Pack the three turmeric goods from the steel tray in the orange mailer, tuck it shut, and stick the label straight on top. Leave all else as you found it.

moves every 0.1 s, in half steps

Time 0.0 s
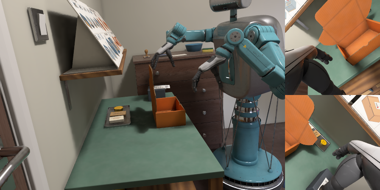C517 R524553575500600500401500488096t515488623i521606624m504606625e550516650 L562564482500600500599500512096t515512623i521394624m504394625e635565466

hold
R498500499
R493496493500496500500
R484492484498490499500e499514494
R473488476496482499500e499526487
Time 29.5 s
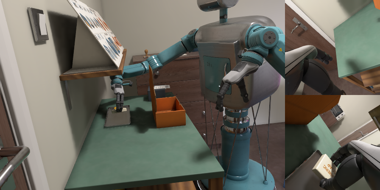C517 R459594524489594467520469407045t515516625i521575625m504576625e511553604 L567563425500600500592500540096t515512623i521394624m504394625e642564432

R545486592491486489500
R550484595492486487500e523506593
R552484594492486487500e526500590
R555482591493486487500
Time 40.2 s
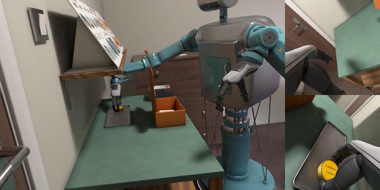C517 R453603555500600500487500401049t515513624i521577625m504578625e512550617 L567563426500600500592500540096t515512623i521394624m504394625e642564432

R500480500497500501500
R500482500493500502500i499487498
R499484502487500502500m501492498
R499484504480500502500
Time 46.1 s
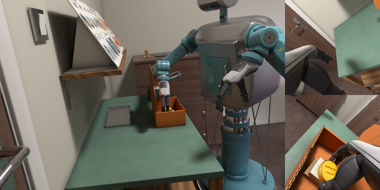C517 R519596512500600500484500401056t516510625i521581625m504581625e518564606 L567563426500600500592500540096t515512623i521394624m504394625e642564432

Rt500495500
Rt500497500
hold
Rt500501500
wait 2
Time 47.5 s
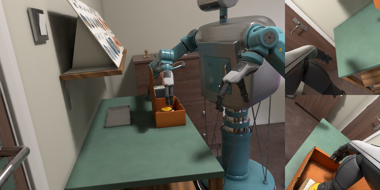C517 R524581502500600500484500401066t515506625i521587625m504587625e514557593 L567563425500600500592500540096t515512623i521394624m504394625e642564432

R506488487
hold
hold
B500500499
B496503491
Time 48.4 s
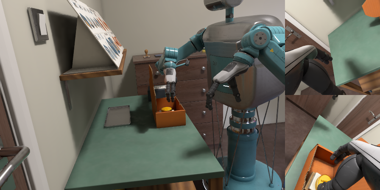C517 R528580511500600500470500405066t515506625i521587625m504587625e527557600 L560563431500600500596500527096t515512623i521394624m504394625e636564427

B475527435
B475526437
B478522444
B483517455
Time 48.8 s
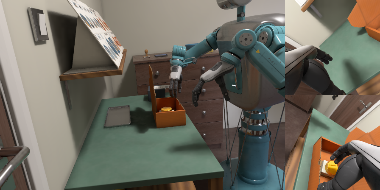C517 R535580523500600500453500412066t515506625i521587625m504587625e552557612 L552563438500600500600500509096t515512623i521394624m504394625e625564421

B488512470
B495505486
hold
hold
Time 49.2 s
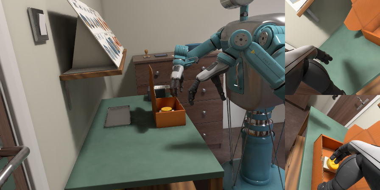C517 R536580526500600500449500414066t515506625i521587625m504587625e560557614 L550563441500600500600500505096t515512623i521394624m504394625e622564419

hold
hold
hold
hold
R490492507500492502500 L492500506500510502500t500496501i500504501m500504500e505488490
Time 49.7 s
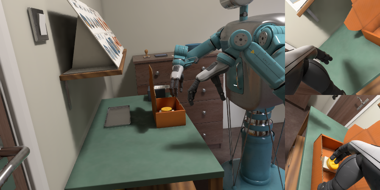C517 R536580526500600500449500414066t515506625i521587625m504587625e559557614 L550563440500600500600500505096t515512623i521394624m504394625e622564420

R481484513500482504500t500505500i500497500m500498500 L487498513498522504500t500490501i500510501m500510500e509476481
R469476518498474506500t500502500i500498500 L481498519496530504500t500489501i500512501m500512500e501480486
R463470522498470508500t500504500i500497500 L479496521498532504500t500488500i500512500m500512500
R461466524498466508500t500511499i499492499m500495499 L477496521498534506500t500488500i500511500m500512500
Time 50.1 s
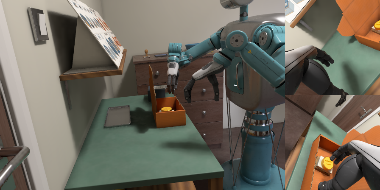C517 R531575529496600499465498406061t516509625i521585625m504585625e558553618 L546563444497600499599502485079t515500624i521407626m504406625e622560417

R458466527498466508500t500503500i500497500m500499500 L477498521498536506500t500495500i500502500m500502500
R458466527498466508500t500498500i500501500 L477498521498536506500t500482500i500511500m500507500
R460466526499466510500 L477496521498534506500t500497500i500503500m500504500
R459468524499466510500 L477496521496534506500t500489500i500507500
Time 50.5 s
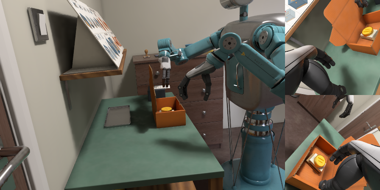C517 R521568535490599496491495401057t515511625i521583625m504584625e556547620 L541562449493600498591506460055t515486625i521417626m504414625e618559417

R461470524498466508500 L477498521496534506500t500505500i500498500
R465474520498464508500 L477498521498534506500t500504500
R467476518499464510500 L477498521498534506500
R469478516499466510500 L477498521498536506500
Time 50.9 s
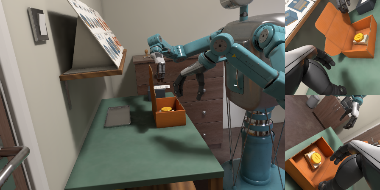C517 R513562540485598491517494402059t515510624i521584625m504584625e554542619 L536562454488599499578509437059t515490625i521416626m504415625e612558417

R471482514499466510500 L477498521498536504500
R475488512501466510500 L477496521498534504500
R477490509501466510500 L477496521496534506500
R480494505501464510500 L479498521496534506500
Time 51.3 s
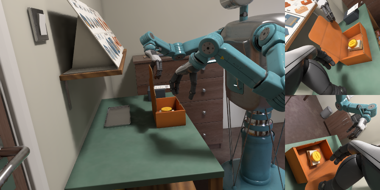C517 R508559542481597486542496409059t515510624i521584625m504584625e551537614 L531561458484599500558510419060t515491625i521416626m504415625e605557419

R484498503498464508500 L477498521498534506500
R486500501498466508500 L477498519498534506500
R486500501499468510500 L477496521498534506500
R490500501500474508500 L477496521496534506500
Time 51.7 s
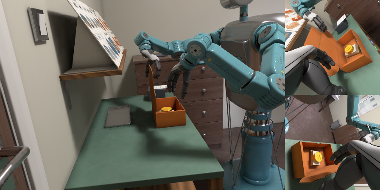C517 R504558542479596480564498423059t515510624i521584625m504584625e550533608 L526560463480598503535510407060t515491625i521416626m504415625e596556422

R492500500500482506500 L477498521496536504500
R496500498500490502500 L477498521498536504500
L477498521498534506500
L477498519496534506500
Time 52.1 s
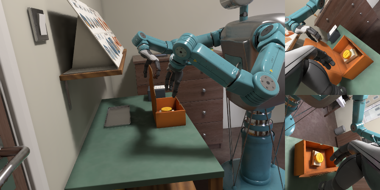C517 R503558542479595478571499430059t515510624i521584625m504584625e549531605 L521560468478597507508509401060t515491625i521416626m504415625e587554428

L477496519496534506500
L477496521496534506500
L477498521496534504500e465470516
L477498521498534504500e467462512
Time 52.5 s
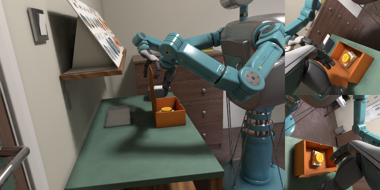C517 R503558542479595478571500429059t515510624i521584625m504584625e549531605 L516559473476597511482507402060t515491625i521416626m504415625e578549433

L477496519498534506500e467462516
L477496521496534506500e465462520
L477498521496534506500e465460522
L475498520498534506500e466460526
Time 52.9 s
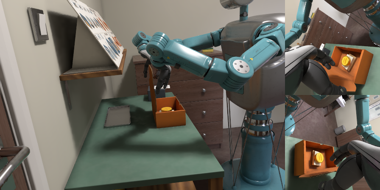C517 R503558542479595478571500429059t515510624i521584625m504584625e549531605 L511559477476596515457504410060t515491625i521416626m504415625e571541437

L477496519498534506500e466460530
L479498519496530504500e470462532
L483498515496524504500e475464526
L490498509498514502500
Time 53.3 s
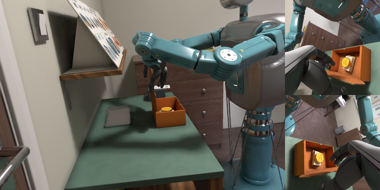C517 R503558542479595478571500429059t515510624i521584625m504584625e549531605 L506558481476595519438501422060t515491625i521416626m504415625e565532443

hold
hold
hold
hold
R500510500502502500500 L498510500
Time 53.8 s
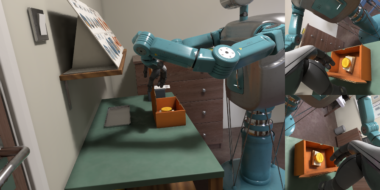C517 R503558542479595478571499429059t515510624i521584625m504584625e549531605 L506558482477595520436500423060t515491625i521416626m504415625e564532444

R500520500504506498500 L498520500498496498500
R498528498504508496500 L498528502496492494500
R498530496506512494500 L498530504494488492500
R500528494506518494500 L496528506494484492500
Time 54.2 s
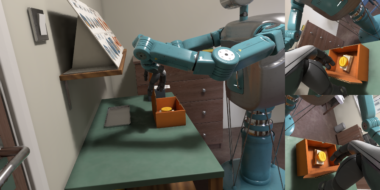C517 R503564542480596482566500425059t515510624i521584625m504584625e549534604 L506564482479597516440500420060t515491625i521416626m504415625e564534445

R500524494506522494500 L498524506496478492500t500498500i500502500m500502500
R498516496506522494500t500506500i500496500m500498500 L498516504498478494500t500495500
R498510498504520496500t500502500i500498500 L498508502498480496500t500498500i500501500m500502500
R504504500500524498500t500504500i500497500 L502504500498476498500t500497500i500501500
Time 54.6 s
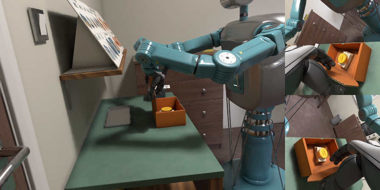C517 R503567541482598489554500416054t516513625i521581625m504583625e550536605 L505567483482598510454500411055t515488625i521417626m504417625e565536443

R506502502500530500500t500509499i500494500m500496499e506514538 L508502500500472500500t500492499i500506499m500504499
R508500502500532500500t500501500i500499500m500499500 L510500501500468500500t500500499i500500499m500501500
R512498499500534500500t500506500i500495500m500497500 L512500501500464500500t500493499i500505499m500504499
R512500499500536500500t501512498i500491499m500494499 L512500503502462500500t501486498i500509499m500507499e532512464
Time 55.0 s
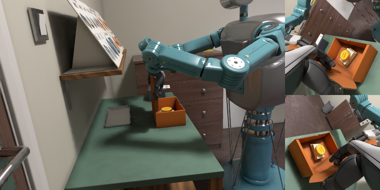C517 R505568541480598494532500405049t515516624i521578625m504581625e552540613 L507568483480598504476499403050t515485624i521420625m504419625e571540437

R512500497498538500500t502520496i499487498m500491498 L512500503502462500500t502479497i500514499m500509499
R514500493498540500500t502518496 L512500505500462500500
R516500493500540500500t502514497i500492498m500491499 L513500509500462500500t502483497i500510499m500509499
R515498491500538500500t501506499i500497500m500494500 L513498513502462500500t502491498i500504499
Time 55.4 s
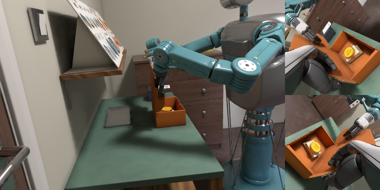C517 R507568541479598500504500400024t515530622i520565623m505573624e554542619 L510568483479598498504499400024t515469622i521434624m505427624e577542430

R515498487500538500500t501502501i500500501 L513498515502462500500t501498500i500500501m500504500
R513500483498536500500t501499501i500503502m500500501 L513500517500464500500t501503501i500496501m499500501
R513500483498534500500t501496501i500505501 L511500517500466500500t500506501i500495501
R511500483500530498500t501494501i501506501 L509500517502470500500t501508501i500495501m499497501
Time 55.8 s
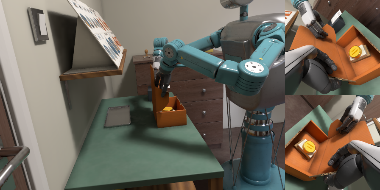C517 R510567538479598504477500403025t514528623i521567625m505569624e555544619 L512568486480598493531500405024t514471623i521433624m504432624e581544427

R509500481500526498500t502494501m499502501 L507500520502474500500t502507501i500496501
R509500479500518500500t502496501 L507500520500482500500t503505501m500496501
R509502477t503496500i500503500m499505501 L505500522t503505501i500497500m500495501
R509500479502492504500t504497500m499505501 L507500522498508504500t504503501m500495501
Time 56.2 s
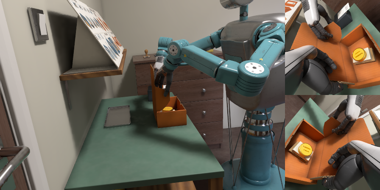C517 R512568534480598507465499406036t513520624i521572625m504571625e554544616 L514567490481598491543500410037t513480624i521429625m504428625e581544428

R509498481502478506500t503501500i500497500m500498500 L507500518496522506500t503499500i500503500m500502500
R506498492502476508500t502502500m500495500 L505500510496524506500t502497500m500505500
R502500500502482508500t500502500 L502498502498518506500i500504500
R502500504500484506500t500502500i500495500m500495500 L502498496498516508500t500497500i500505500m500505500
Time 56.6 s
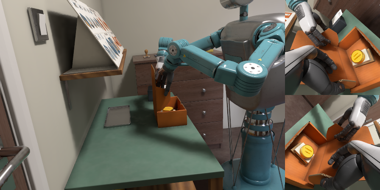C517 R513567532474596505479500402036t515517625i521569625m504568625e554544616 L515567493475597492529500404036t515482625i521431625m504431626e581545428

R502500504500484506500m500495500 L502500494498516506500i500505500m500505500
R500498504500486506500i500495500m500495500 L502500496498514506500m500505500
R500500504500488504500i500495500m500495500 L502500496500512504500i500505500m500506500
R500500504500490504500i500495500m500495500 L502500496500512504500i500505500m500506500
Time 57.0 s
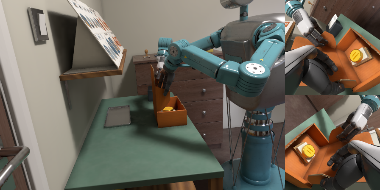C517 R513567533470595503490499401032t515517625i521564625m504563626e554544618 L515567492470595495519500402031t515482625i521436625m504437626e582545427

R500500504500490504500i500495500m500494500 L500500496498510504500i500505500m500506500
R502500504500490504500i500495500m500494500 L500500498498508504500i500505500m500506500
R500500502502492504500i500495500m500494500 L502500498498508504500i500505500m500506500
R500500502502494502500i500495500m500494500 L502500498500506502500i500505500m500506500
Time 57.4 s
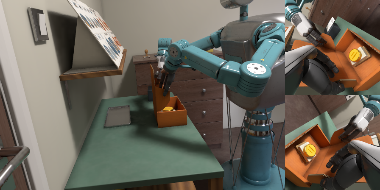C517 R513567534467594501497500400025t515517625i521558626m504556626e555544619 L515567491467594496512500401024t515482625i521443626m504444626e582545426

R500500500500494502500i500495500m500495500 L500500498500506502500i500505500m500506500
Ri500494500 Li500506500
R500500500t500509499i499498499m500499499 Lt501488498i500504498m500502498
Rt501517497i499494497m500497498 Lt502480496i499508496m500503497
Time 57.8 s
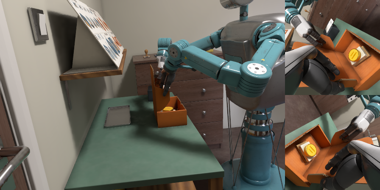C517 R513567534466594500499500400019t515518625i521552626m504551626e555544619 L515567491466594497509500400016t515481625i521449626m504450625e583545426

Rt502524495i499491495m501495497 Lt502474493i499510494m500504496
Rt502522494i499491495m501495497 Li499507496
Rt501518495i499491497m501494498 Lt501485496i499507498m500505499
Rm500495499 Li499508497
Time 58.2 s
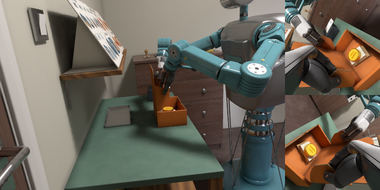C517 R513567534466594500499500400000t516533622i520546622m505546623e555544619 L515567491466594497509500400000t516467622i520453623m504453623e583545426

Ri500491497m500495499 Lt501486496i500509496m501505499
R504500500500500502500t501515495i500490496m500494498 L502500502500500502500t501484495i500511496m501506498
R508502500500500508500t501516495 L508502502500500508500i500510496
R512504501499500512500 L514506503499500512500i498509496
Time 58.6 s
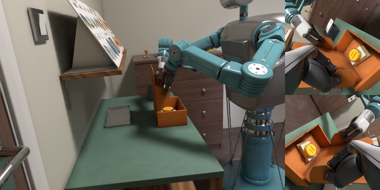C517 R514567534464593500499500400000t516531623i524544623m505544624e555545620 L516567491463593497509500400000t516468623i521455623m505455624e584545425

R516506501499500516500i496493497m500496498 L516508505499500516500i498508496
R518510501499500520500 L518510505499500520500
R522514501499500524500e511514521 L520514503499500524500m500504499e540504474
R524518501500500530500i499492496 L524518503500500528500
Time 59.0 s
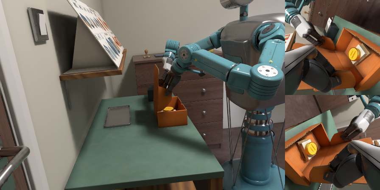C517 R517569534450587500499499400000t515531623i520544623m504545624e558547624 L519569492450587496509501400000t516468623i518455623m504455624e590547421

R526522502500500534500t502517495 L526524502498500532500t502484495
R526522500498500532500 L526524502498500532500
R520520501498500526500 L520522501500500528500
R516518499499500522500 L514520499499500522500
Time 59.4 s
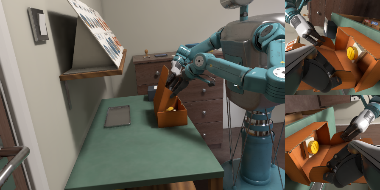C517 R522572534432573499499498400000t516530624i524543623m504544624e562554628 L524572492432573496509502400000t516468623i518455623m504456624e601549416

R514518499499500520500 L512518499499500520500
R514522499499500522500 L512522499499500522500
R516528501500500528500 L516528497500500530500
R516532503500500532500 L516534497498500534500
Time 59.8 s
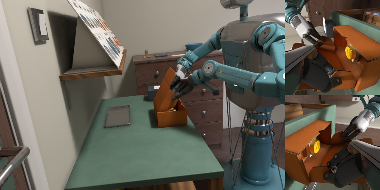C517 R525576535420560499500497400000t516530624i524543623m504544624e567561629 L527576492420559495508504400000t516468623i518455623m504455625e610551414

R514532503500500532500 L514532497498500532500
R512530503500500528500 L512528497498500526500
R510526503499500524500 L508526498499498522500
R506522504499500520500t503518494i496492496 L506522496499498520500
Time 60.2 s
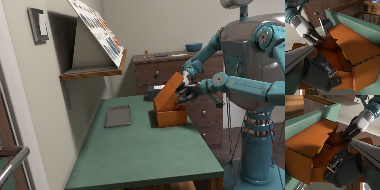C517 R528580535409541498501497400000t516531624i524543623m504545624e576569631 L529581492409542495507504400000t515468623i518455623m504455625e620558415

R504518504499500516500 L504518496499498516500
R502514502501500510500 L502514498499500510500t501484495m501505497
Ri500493497m500494497
R498504502500502502500
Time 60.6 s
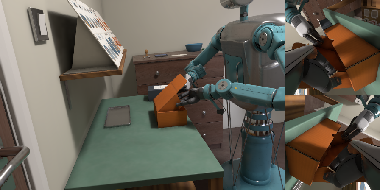C517 R528583535406534498501497400000t515532623i518544623m504545624e579572632 L530583491406534495507504400000t515468623i518455623m504455625e625562417

hold
Rt504516495m502493496
hold
Lt501491498i501505498m500503498
